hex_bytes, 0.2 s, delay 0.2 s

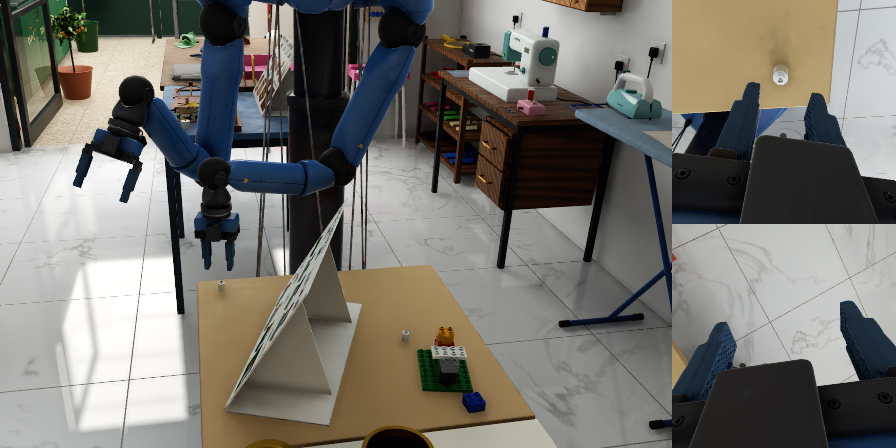R -491 555 1375, -30 84 -45, -95 -27 13, 94. L -256 756 1426, 0 100 0, -100 0 6, 42. Base. Camera 825, 1 41 91, 100 -2 0

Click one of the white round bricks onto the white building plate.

80080080080080080000080A7E58D28008008008DA800800800
